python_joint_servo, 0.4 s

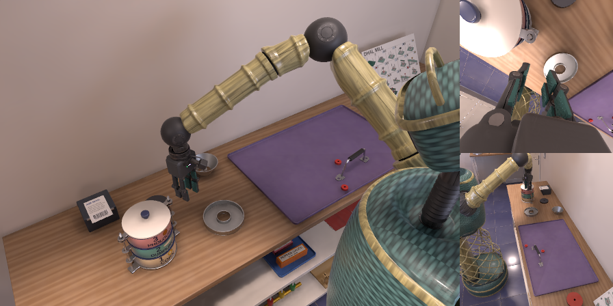R joints 126 3 54 94 -48 -62 53, 682 166 239, -5 -1 -100, 23 -97 0, 36. Torso joints 729. Base. Camera -46 583 1087, 59 -49 -65, -65 -76 -3
arm.servo_j([2.195, 0.055, 0.941, 1.634, -0.838, -1.086, 0.932])
arm.gripper.move(0.036)
torso.move(0.729)
base.move(0.000, 0.000, 0.000)

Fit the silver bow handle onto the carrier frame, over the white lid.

arm.servo_j([2.214, 0.243, 0.901, 1.828, -0.925, -1.096, 0.741])
base.move(0.000, 0.000, -0.001)
